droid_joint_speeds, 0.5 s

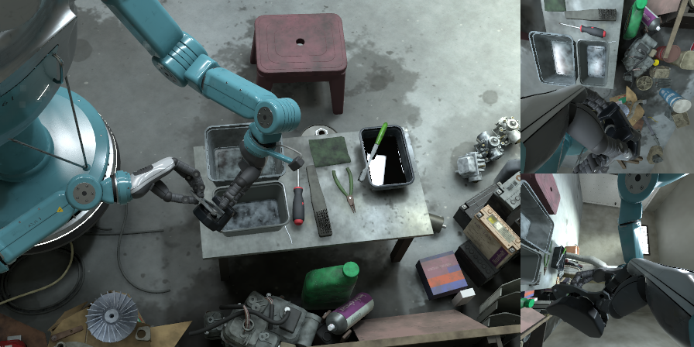R joints 51 21 -73 110 -29 -29 6, 539 97 575, 83 26 -50, -6 92 39, 0, tips 15 35 123, 18 49 124, 4 50 123. L joints 51 10 -6 88 49 -113 116, 588 128 547, -2 -93 -36, 22 -35 91, 71, tips 16 -5 125, 21 -91 125, 4 -91 125. Torso joints 12. Camera 987 -300 1836, -27 36 -89, 79 62 2

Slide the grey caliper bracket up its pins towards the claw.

[0.02, -0.06, -0.01, -0.03, 0.02, -0.03, -0.02, 1.00, 0.000, -0.001, 0.003, 0.000, -0.002, -0.001, 0.000, 0.000, 0.000, 0.00, 0.00, 0.00, 0.00, 0.00, 0.00, 0.00, 0.41, 0.000, 0.000, 0.000, 0.000, 0.000, 0.000, 0.000, 0.000, 0.000, 0.000]
